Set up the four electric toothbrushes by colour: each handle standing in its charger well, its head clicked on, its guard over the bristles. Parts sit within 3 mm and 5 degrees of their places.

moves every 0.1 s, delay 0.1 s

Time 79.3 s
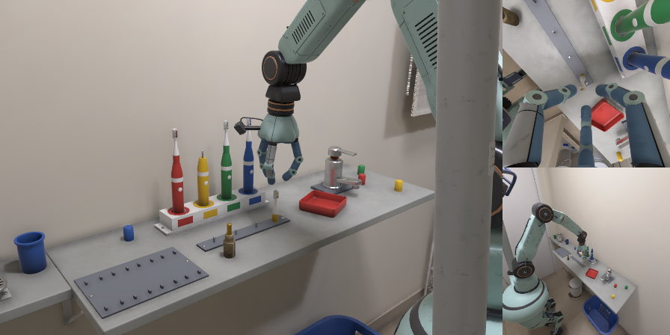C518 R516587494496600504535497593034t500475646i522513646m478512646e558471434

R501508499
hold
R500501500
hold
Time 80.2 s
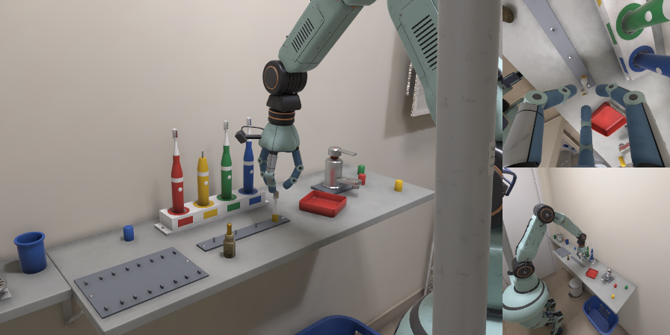C518 R516591493496600504535497593034t500475646i522513646m478512646e557472436

R500526499t500510500m510495500
R500529500t500503498i495497498m504497498
R500528500500500500500t500502500i498499500m503498500
R500522500t500503499i496498498m503498498
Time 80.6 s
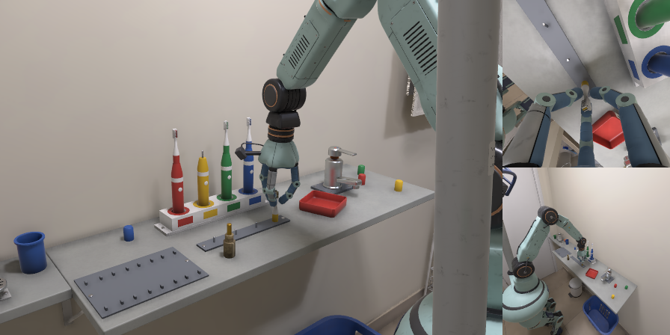C518 R516600493496600504535498593015t500485646i513508647m486508646e553476441

R500515500t500508497i491495496m508495496
R500507500t500499501i500500501m498501501
Rt500502500i498499500m502499500
Rt500506498i493496496m507496497
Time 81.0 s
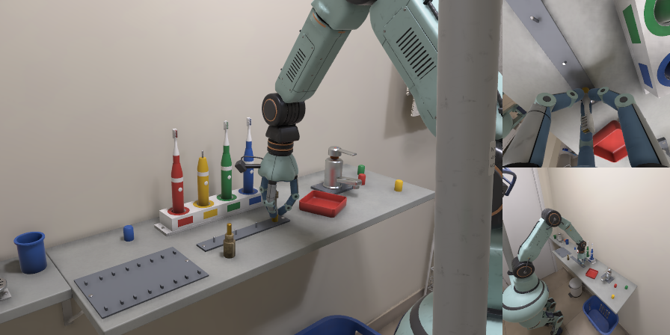C518 R516608493496600504535497593010t500487645i511506645m488507645e551479444

Rt500510495i488493492m512493493
hold
Ri489494494
Rt500508496
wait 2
R500495500
R499487500
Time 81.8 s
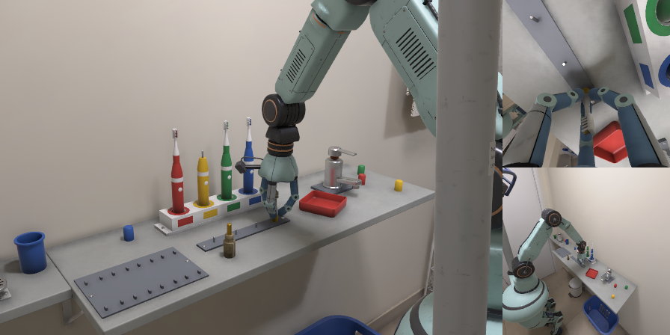C518 R516609493496600504535498593009t500488646i511506645m489507645e551479444

R497475500t500507497i491495495m509495496
R494466500t500505497i493496496m507496497
R489459498
R485456498
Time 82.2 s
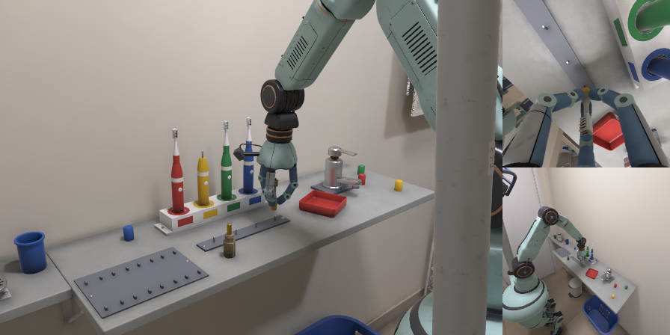C518 R515599493496600504535497593009t500488646i511506645m488507645e554475439

R480455498
R475458497t500507497i491495495m509495495
R471460498i490495494m510494494
R468462499t500509496i489494493m512493493
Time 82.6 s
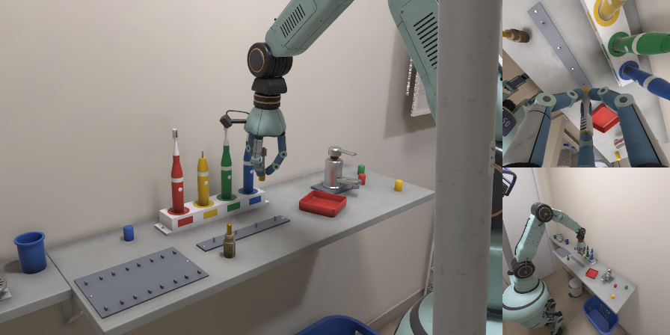C518 R507579492496600504535497593010t500487645i510506645m488507645e556470432

R465465501
R462469503i489494494
R460476506
R460482509500501500500
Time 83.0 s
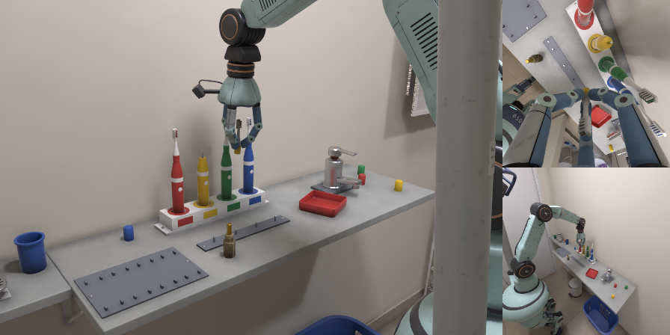C518 R493565492497600504536497593009t500488645i510506645m488506645e552472431

R465492512
R471500512
R481504509
R490505506500500501500t500507497i491495495m510495495
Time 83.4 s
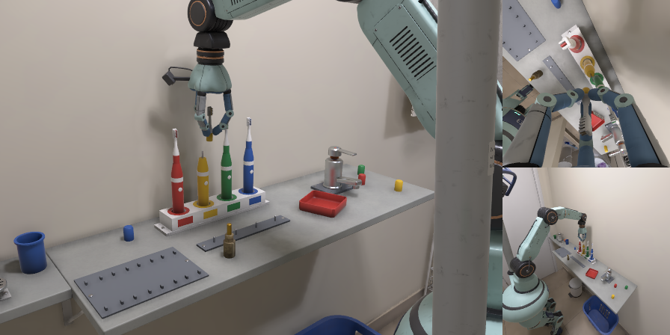C518 R476559496497600504536497593009t500488645i510506645m488506645e542480436

R496504503t500505497i493496496m508496496
R499502502
hold
hold
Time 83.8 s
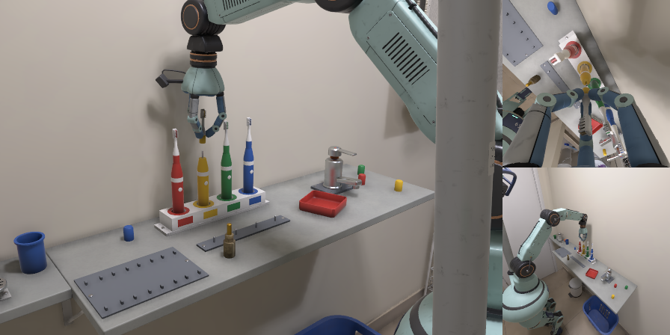C518 R473561497497600504537498593009t500487646i510506645m488506645e540483438

hold
R499502501499499499500
R499504501498499499500
R499508502497499498500
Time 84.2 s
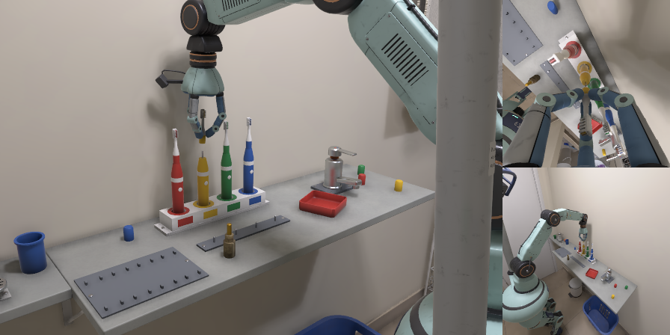C518 R473561498497600504536498593009t500487645i510506645m488506645e539483439

R499509502497499498500
R499510501498499498500
R500511501
R500511500
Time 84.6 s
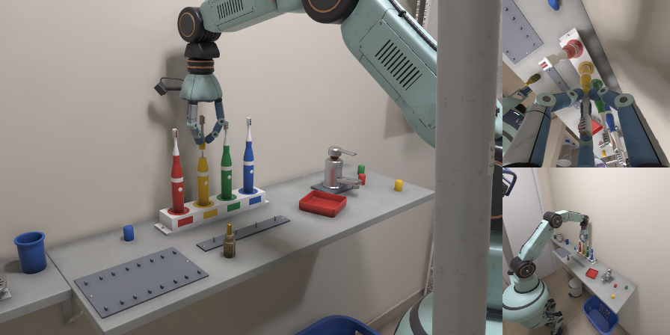C518 R472566498500600500535500594009t500487645i510506645m488506645e537487441

R500511500
R500512500
R500513500
R500511500t500507497i491495495m510495495
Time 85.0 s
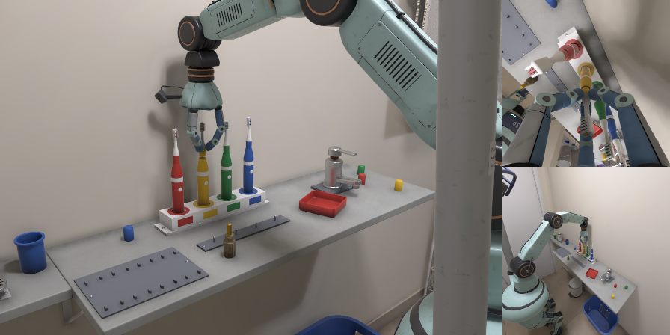C518 R472570498500600500534500594009t500487645i510506645m488506645e536488442

R499510500t500508496i490494494m511494494
Rt500509496m512494494
R500507501499499499500
hold
